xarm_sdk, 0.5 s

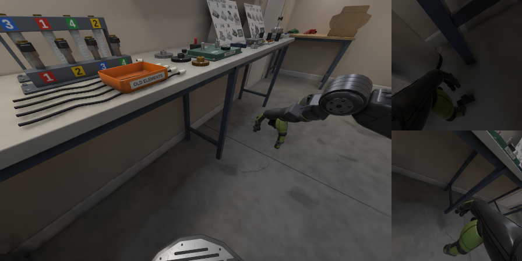R 417 -295 679, -1 0 -100, 96 26 -1, 79, tips 15 0 125, 23 94 126, 6 94 125, -10 40 66, -21 39 60. L 68 471 57, 1 5 -100, 91 -42 -1, 44, tips 15 -18 125, 24 -76 125, 6 -77 125, -10 -40 66, -21 -40 59. Base. Head -6 40. Camera 103 -9 991, 76 -8 -64, -10 -99 0
right.set_servo_cartesian([416.8, -294.7, 678.7, -179.7, 0.0, 105.4])
right.set_gripper_position(704)
right.move_thumb(14.9, -0.3, 124.5)
right.move_index(23.4, 93.9, 125.6)
right.move_middle(6.0, 94.3, 125.1)
right.move_ring(-9.9, 40.1, 65.8)
right.move_little(-21.4, 39.3, 59.5)
left.set_servo_cartesian([67.6, 471.4, 56.6, -179.6, -2.7, 65.0])
left.set_gripper_position(387)
left.move_thumb(15.2, -17.5, 124.7)
left.move_index(23.8, -75.9, 125.2)
left.move_middle(6.1, -76.5, 125.3)
left.move_ring(-9.7, -40.1, 66.3)
left.move_little(-21.5, -39.5, 59.2)
base.move(0.0, 0.0, 0.0)
head.move(-6.0, 40.1)

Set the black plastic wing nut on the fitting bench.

right.set_servo_cartesian([416.7, -294.7, 678.5, -179.6, 0.0, 105.4])
right.set_gripper_position(701)
right.move_thumb(15.0, -0.2, 124.6)
right.move_index(23.4, 94.1, 125.6)
right.move_middle(6.0, 94.4, 125.4)
right.move_ring(-9.9, 40.0, 65.9)
right.move_little(-20.8, 39.2, 58.7)
left.set_servo_cartesian([65.5, 472.4, 32.0, -179.8, -2.3, 64.6])
left.move_thumb(15.3, -17.6, 124.8)
left.move_index(23.8, -75.7, 125.7)
left.move_middle(6.0, -76.5, 124.9)
left.move_ring(-9.8, -40.8, 65.9)
left.move_little(-21.3, -39.6, 59.1)
